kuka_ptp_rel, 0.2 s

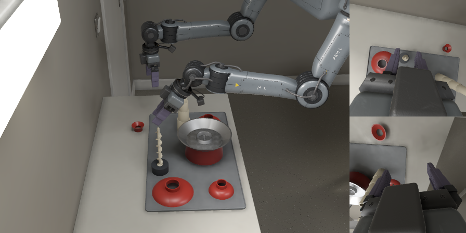R joints 19 3 10 75 -4 -95 -7, 536 -332 1045, 0 0 -100, 0 -100 0, 94. L joints 16 1 -27 85 -1 -62 13, 602 43 1105, 58 -16 -80, -28 -96 0, 40. Torso joints 724. Base. Camera 850 1208 1918, -21 -80 -56, -96 27 -2

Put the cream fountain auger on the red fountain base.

R: PTP_REL {A1 0.03, A2 -0.01, A3 0.32, A4 -0.11, A5 -1.31, A6 0.07, A7 1.01}
L: PTP_REL {A1 -0.05, A2 0.02, A3 -0.06, A4 -0.11, A5 0.07, A6 0.17, A7 -0.01}
SET_torso({t1 -3.4})
